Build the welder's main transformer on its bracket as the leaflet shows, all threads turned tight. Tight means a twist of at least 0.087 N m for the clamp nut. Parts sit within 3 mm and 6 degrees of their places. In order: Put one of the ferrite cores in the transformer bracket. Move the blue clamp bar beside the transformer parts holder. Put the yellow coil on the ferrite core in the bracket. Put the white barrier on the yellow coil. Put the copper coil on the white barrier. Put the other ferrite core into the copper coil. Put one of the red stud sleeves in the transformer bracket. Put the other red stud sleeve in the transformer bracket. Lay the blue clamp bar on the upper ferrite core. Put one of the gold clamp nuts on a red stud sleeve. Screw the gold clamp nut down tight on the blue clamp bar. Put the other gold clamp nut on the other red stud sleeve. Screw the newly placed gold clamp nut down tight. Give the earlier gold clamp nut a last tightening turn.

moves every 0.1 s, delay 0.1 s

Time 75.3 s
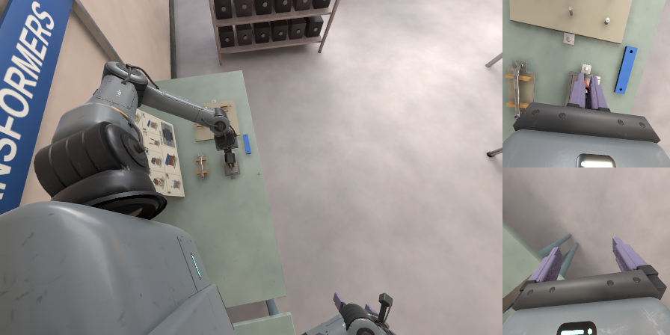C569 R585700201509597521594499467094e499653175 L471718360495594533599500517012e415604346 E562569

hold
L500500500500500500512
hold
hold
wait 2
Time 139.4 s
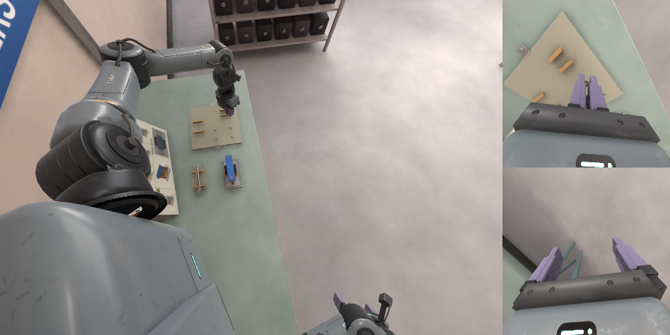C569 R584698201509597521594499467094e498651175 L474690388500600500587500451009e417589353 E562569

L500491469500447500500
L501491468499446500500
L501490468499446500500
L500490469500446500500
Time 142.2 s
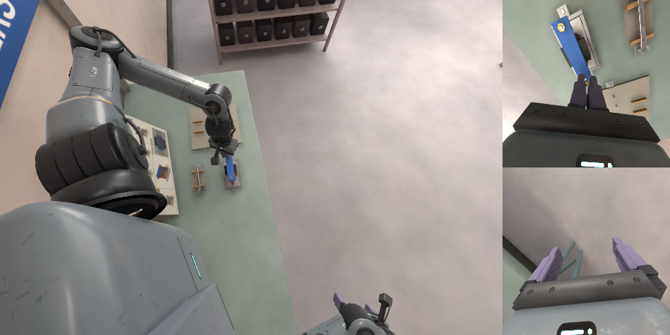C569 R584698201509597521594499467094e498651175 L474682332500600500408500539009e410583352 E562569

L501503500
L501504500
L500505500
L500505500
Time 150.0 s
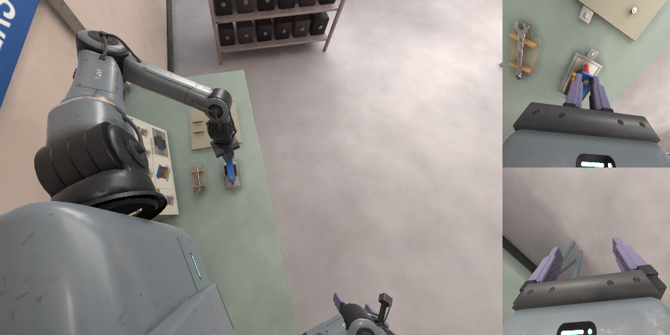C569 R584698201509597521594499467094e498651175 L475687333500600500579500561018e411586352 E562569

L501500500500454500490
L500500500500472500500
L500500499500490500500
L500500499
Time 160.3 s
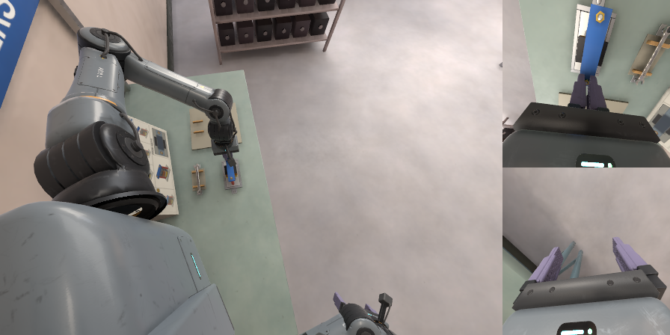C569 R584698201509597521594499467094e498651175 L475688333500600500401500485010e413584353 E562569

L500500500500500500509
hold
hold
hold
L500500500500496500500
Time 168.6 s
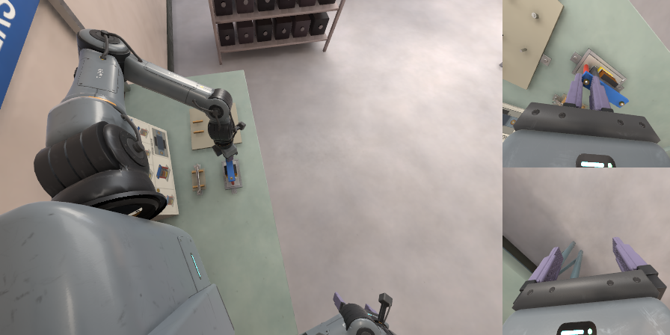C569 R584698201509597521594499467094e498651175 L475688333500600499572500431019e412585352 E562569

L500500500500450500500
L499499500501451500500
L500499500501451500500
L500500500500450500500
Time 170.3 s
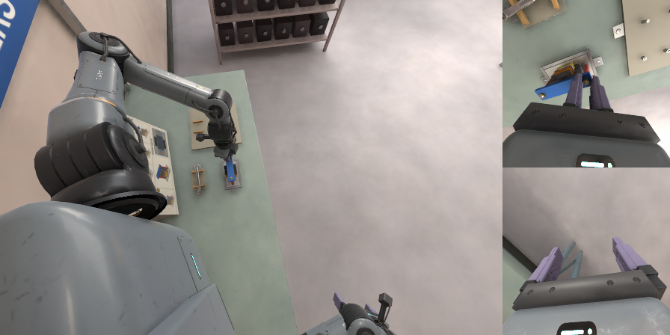C569 R584698201509597521594499467094e498651175 L475688333500600500536500593010e411586352 E562569

L500500500500500500497
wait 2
L500500500500504500500
L500500500500522500500
L500500500500540500500
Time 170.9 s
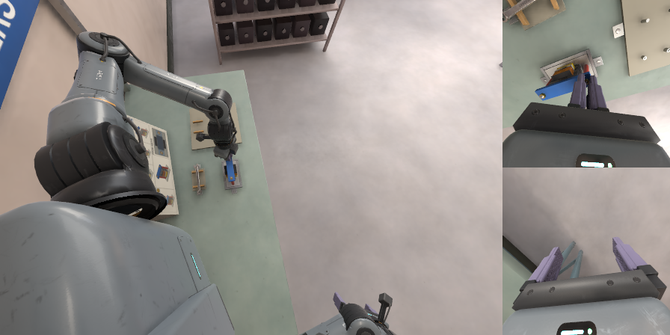C569 R584698201509597521594499467094e498651175 L475688333500600500542500591010e411586352 E562569

L500500500500548500500
L500500500500549500500
L500500500500549500500
L500500500500550500500
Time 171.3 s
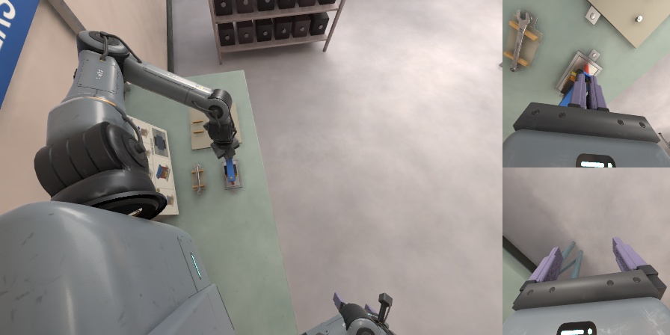C569 R584698201509597521594499467094e498651175 L475688333500600500592500540010e412585352 E562569

L500500500500550500500
L500500500500550500500
L500500500500550500500
L500500500500550500500
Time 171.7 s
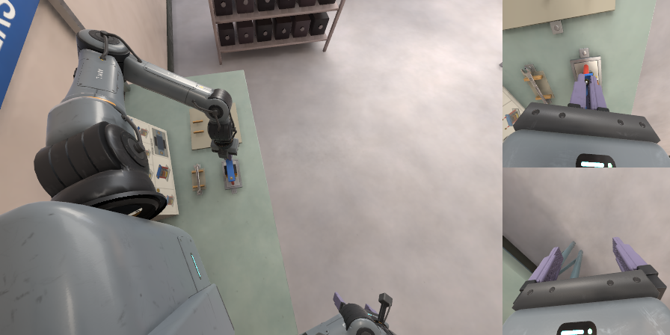C569 R584698201509597521594499467094e498651175 L475688333500600500594500465010e412585352 E562569

L500500500500549500500
L500500500500549500500
L500500500500550500500
L500500500500550500500
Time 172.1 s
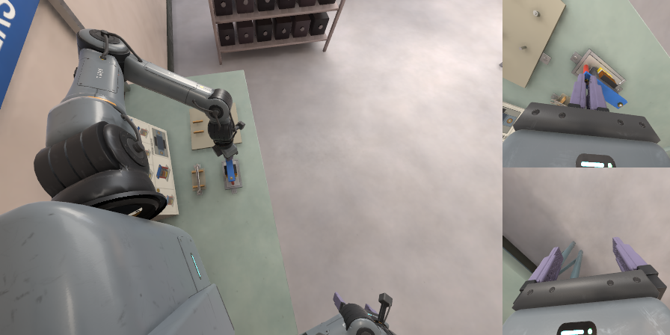C569 R584698201509597521594499467094e498651175 L475688333500600500544500410010e412585352 E562569

L500500500500550500500
L500500500500549500500
L500500500500550500500
L500500500500550500500
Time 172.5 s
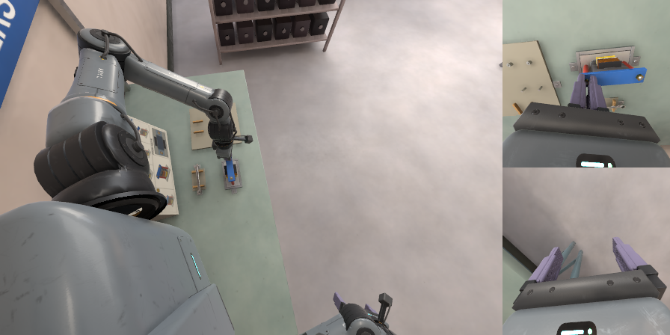C569 R584698201509597521594499467094e498651175 L475688333500600500470500405010e412585352 E562569

L500500500500549500500
L500500500500549500500
L500500500500550500500
L500500500500546500500
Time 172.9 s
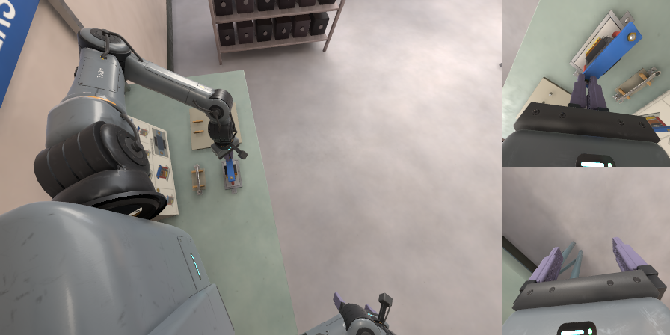C569 R584698201509597521594499467094e498651175 L475688333500600500413500451010e413584353 E562569

L500500500500528500500
L500500500500510500500
hold
hold
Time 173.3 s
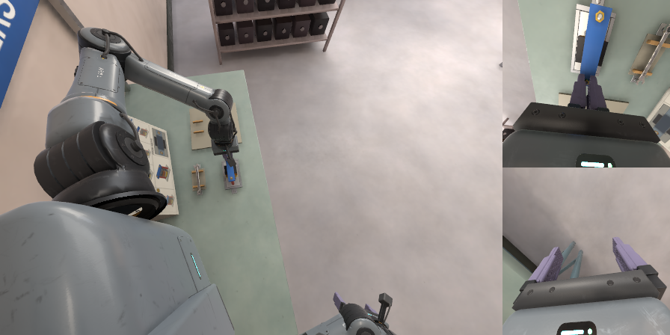C569 R584698201509597521594499467094e498651175 L475688333500600500401500485010e413584353 E562569

L500500500500499500509
hold
hold
hold
L500500500500497500500
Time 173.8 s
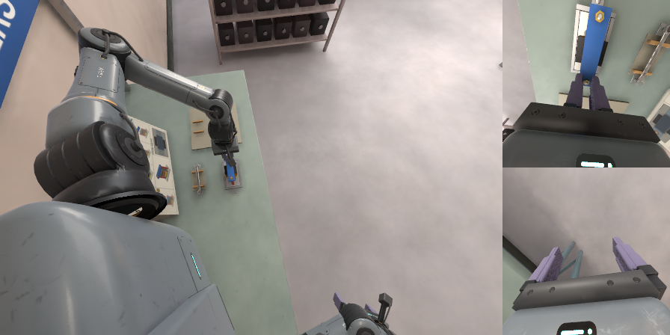C569 R584698201509597521594499467094e498651175 L475688333500600500401500484019e413584353 E562569

L500500500500478500500
L500500500500458500500
L500500500500449500500
L500500500500447500500
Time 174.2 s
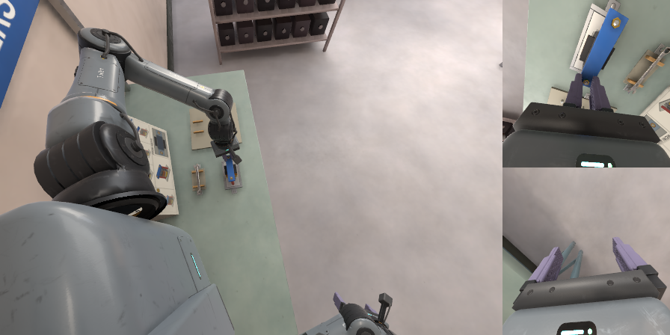C569 R584698201509597521594499467094e498651175 L475688333500600500417500445019e413584352 E562569

L500500500500447500500
L500500500500448500500
L500500500500448500500
L500500500500447500500
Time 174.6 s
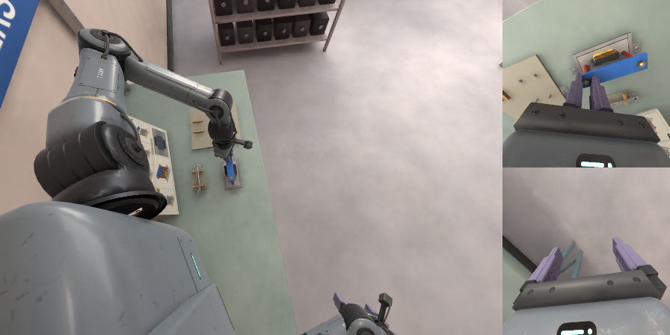C569 R584698201509597521594499467094e498651175 L475688333500600500482500402019e412585352 E562569

L500500500500447500500
L500500500500447500500
L500500500501448500500
L500500500501448500500
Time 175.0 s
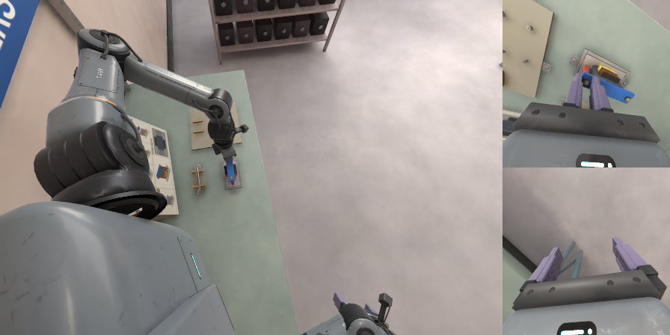C569 R584698201509597521594499467094e498651175 L475688333500600500559500419019e412585352 E562569

L500500499500448500500
L500500500500448500500
L500500500500447500500
L500500500500447500500
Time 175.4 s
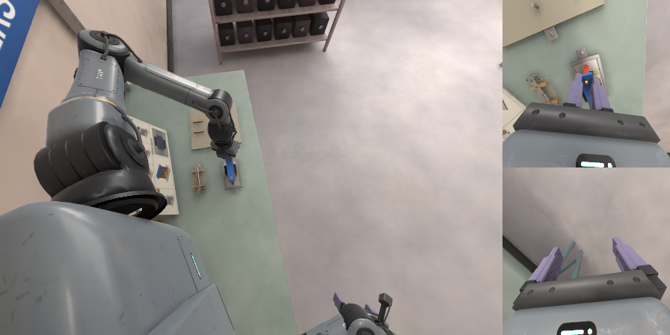C569 R584698201509597521594499467094e498651175 L475688333500600500599500486019e412585352 E562569

L500500500500448500500
L500500500500448500500
L500500500499447500500
L500500500499447500500
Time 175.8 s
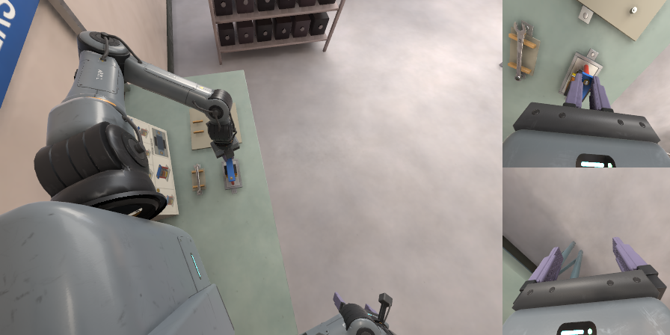C569 R584698201509597521594499467094e498651175 L475688333500600500578500562019e412586352 E562569

L500500500500448500500
L500500500500448501500
L500500500500448501500
L501500500500448500500
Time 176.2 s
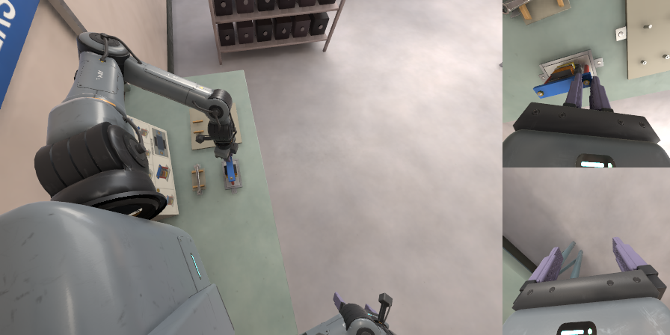C569 R584698201509597521594499467094e498651175 L475688333500600500510500600019e411587351 E562569

L500500500500447500500e497503498
L499500500500451500500
L500500500500470500500
L501499500500489500500
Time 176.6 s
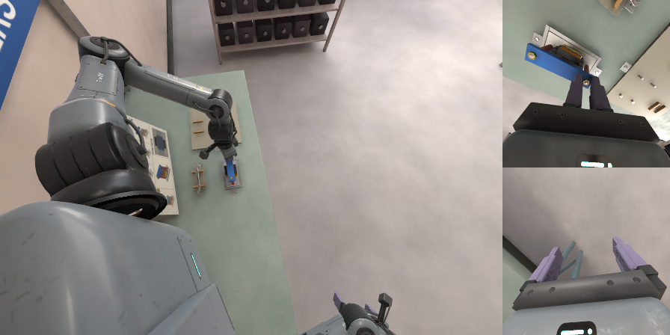C569 R584699201509597521594499467094e498651175 L475688333500600500440500580019e411588351 E562569

L500500500
L500500500500501500482
hold
hold
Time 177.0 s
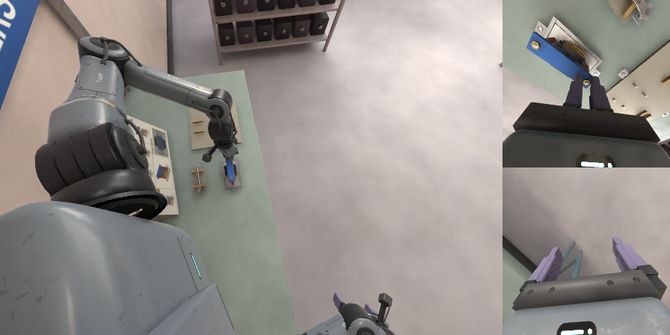C569 R584699201509597521594499467094e498651175 L475688333500600500437500578019e411588351 E562569

hold
hold
hold
L500500500500503500500
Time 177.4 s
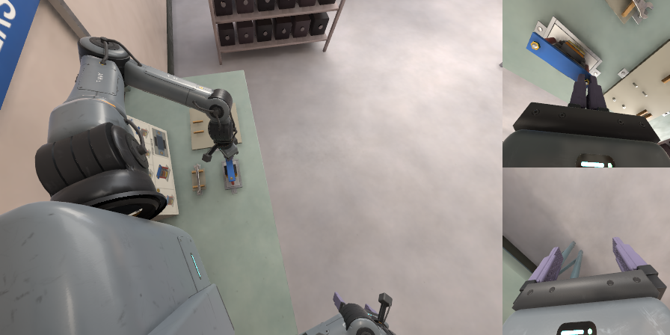C569 R584699201509597521594499467094e498651175 L475688333500600500437500578009e411588351 E562569

L500500500500521500500
L500500500500540500500
L500500500500548500500
L499500500500550500500
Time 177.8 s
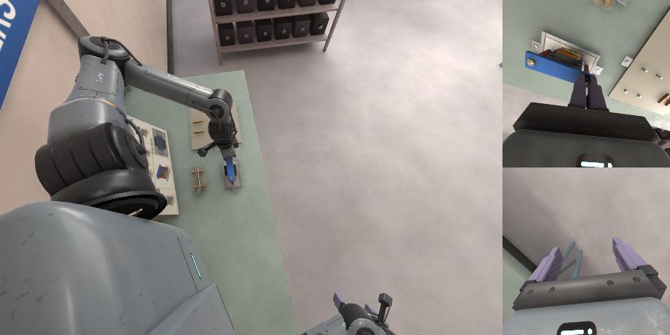C569 R584699201509597521594499467094e498651175 L475688333500600500482500598010e411588351 E562569

L499500500500551500500
L500500500500551500500
L501500500500551500500
L500500499500551500500
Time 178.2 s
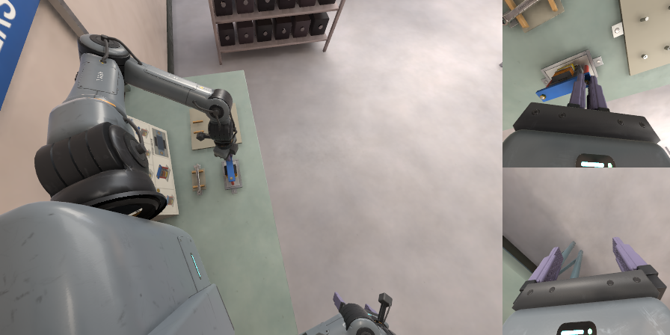C569 R584699201509597521594499467094e498651175 L475688333500600500556500583010e411587351 E562569

L500500500500550500500
L500500500500550500500
L500500499500551500500
L500500499500551500500
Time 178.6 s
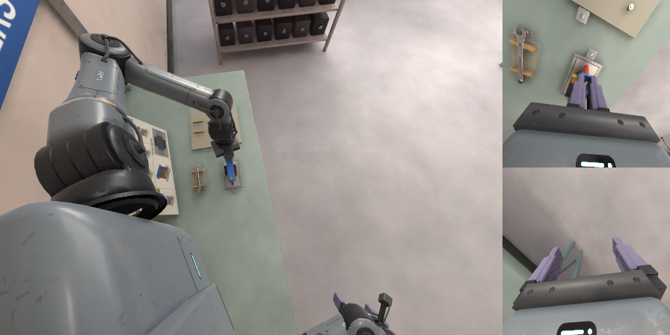C569 R584699201509597521594499467094e498651175 L475688333500600500598500521011e412587352 E562569

L499500500500551500500
L499500500499550500500
L499500500499550500500
L500500500500551500500
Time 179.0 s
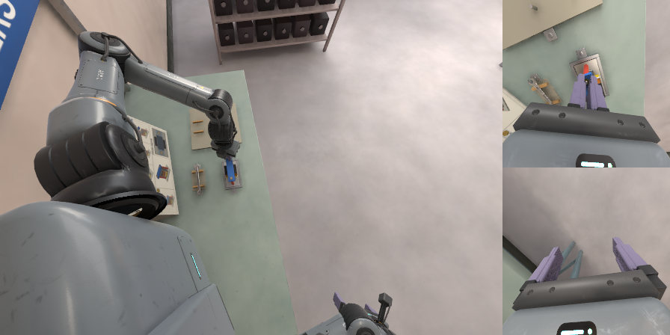C569 R584699201509597521594499467094e498651175 L475688333500600499585500447011e412586352 E562569

L500500500501551500500
L500500500500551500500
L500500500500550500500
L500500500500550500500
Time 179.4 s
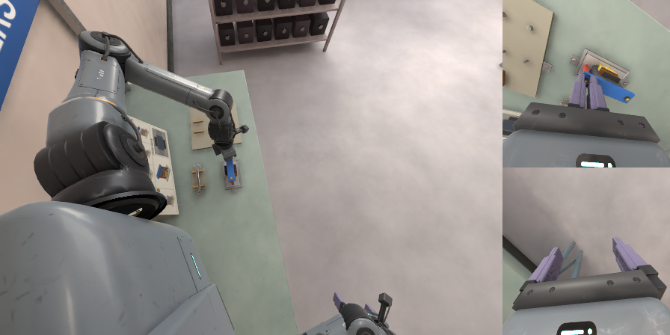C569 R584699201509597521594499467094e498651175 L475688333500600500524500403010e412585352 E562569

L500500500500551500500
L500500500499547500500
L500500500499529500500
L500500500500510500500
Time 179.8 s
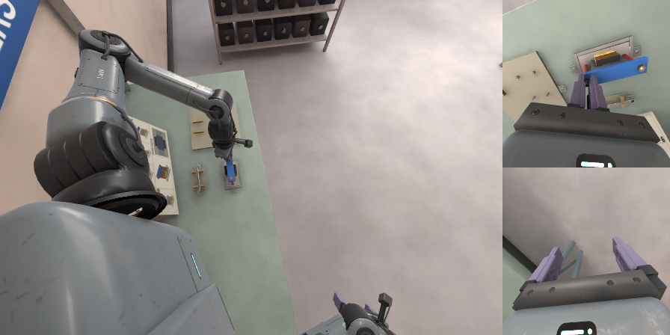C569 R584699201509597521594499467094e498651175 L475688333500600500463500407011e412585352 E562569

hold
hold
L500500499500500500510
hold
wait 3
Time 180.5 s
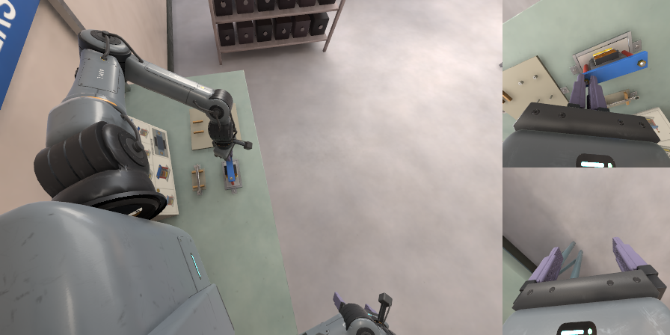C569 R584699201509597521594499467094e498651175 L475688333500600500461500408020e412585352 E562569

hold
L500498501500488500500
L500493501500467500500
L500490500500452500500
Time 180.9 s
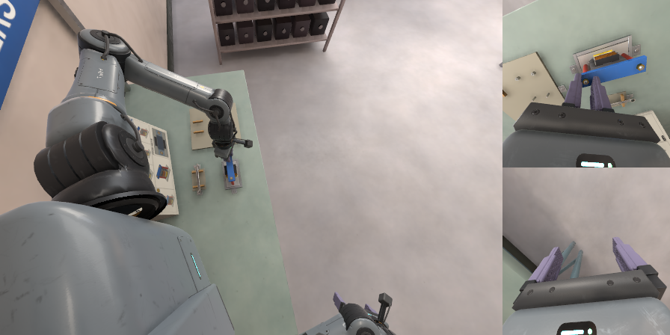C569 R584699201509597521594499467094e498651175 L475687333500600500484500401020e412584352 E562569

L500491500500447500500
L500493499500447500500
L500495497500447500500
L501497494500447500500
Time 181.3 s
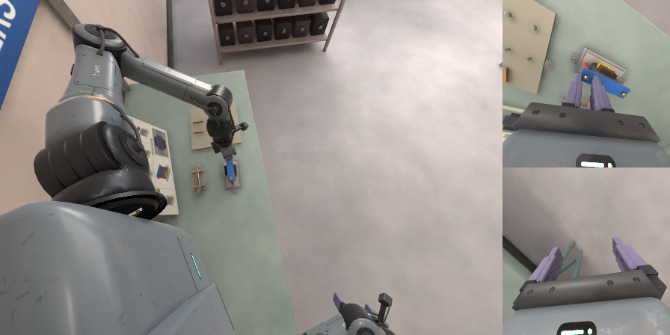C569 R584699201509597521594499467094e498651175 L475683332500600500560500420020e412582353 E562569

L503499489500447500500
L503500484500447501500
L503500481500447501500
L504500479500447500500
